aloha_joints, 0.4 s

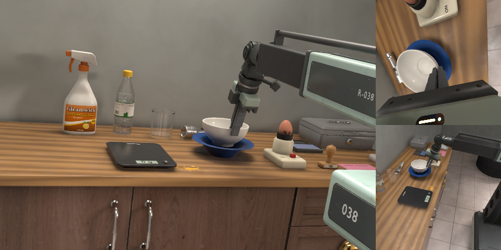R joints 95 268 2 -72 -96, -24 -865 99, 0 -31 -95, 0 95 -31, 4. Torso joints 712. Camera 606 487 439, -33 -92 -22, -94 30 12
[1.665, 0.268, 0.032, -1.256, -1.675, 0.04, 0.712]

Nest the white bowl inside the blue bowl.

[1.664, 0.266, 0.031, -1.242, -1.674, 0.00, 0.679]
